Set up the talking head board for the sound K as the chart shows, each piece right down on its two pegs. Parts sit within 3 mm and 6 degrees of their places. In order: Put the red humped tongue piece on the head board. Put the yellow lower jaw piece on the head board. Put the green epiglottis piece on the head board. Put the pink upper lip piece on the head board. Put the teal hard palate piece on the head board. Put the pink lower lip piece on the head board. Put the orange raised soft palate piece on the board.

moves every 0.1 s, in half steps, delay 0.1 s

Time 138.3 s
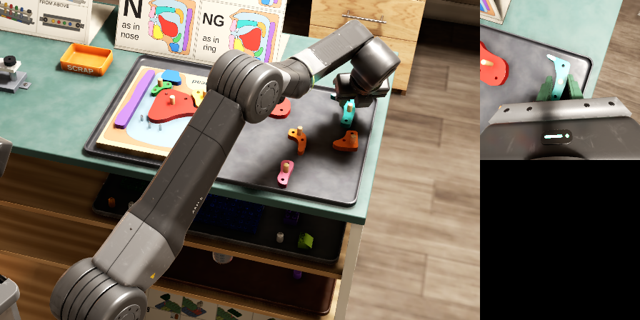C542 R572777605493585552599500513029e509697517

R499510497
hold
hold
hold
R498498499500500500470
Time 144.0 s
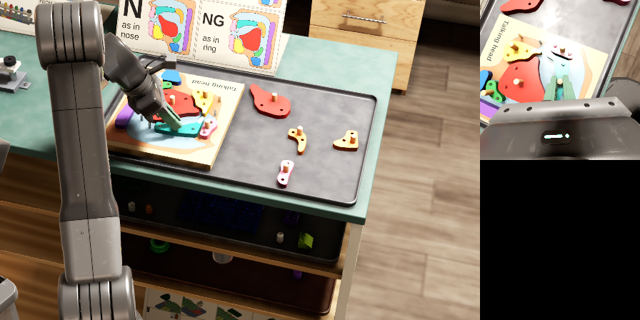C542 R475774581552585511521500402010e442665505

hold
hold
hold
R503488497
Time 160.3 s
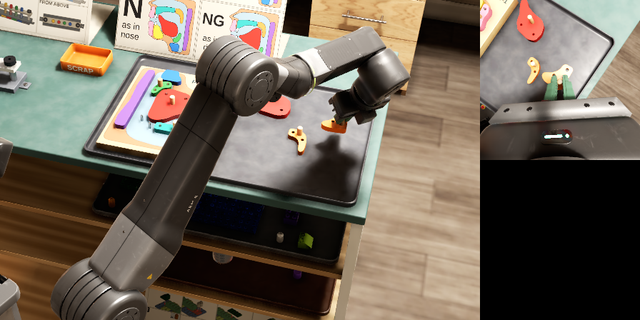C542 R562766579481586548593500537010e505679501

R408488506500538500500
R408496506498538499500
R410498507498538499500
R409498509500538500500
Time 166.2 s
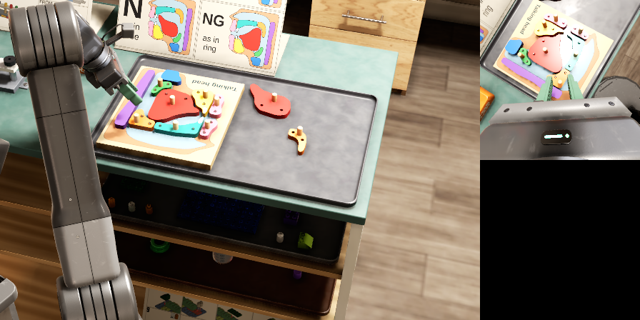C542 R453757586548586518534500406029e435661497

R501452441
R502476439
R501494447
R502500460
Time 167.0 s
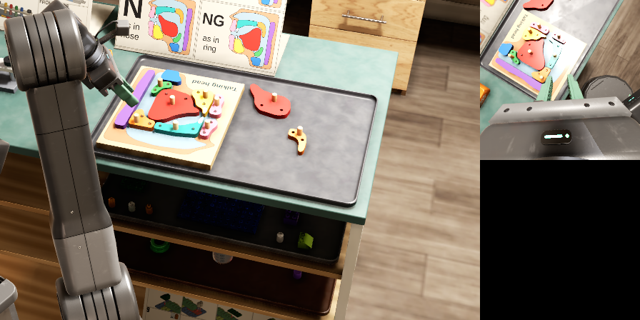C542 R453747569549586517534500406029e439653479

hold
hold
hold
hold
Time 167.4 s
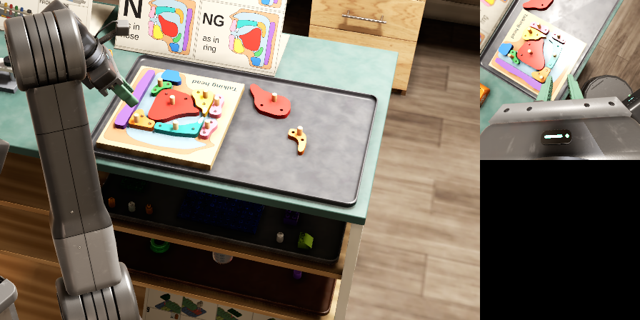C542 R453747569549586517534500406029e439653480

hold
hold
hold
hold
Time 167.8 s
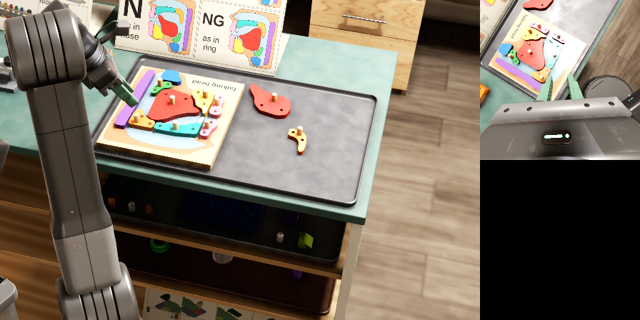C542 R453747569549586517534500406029e439653480

done
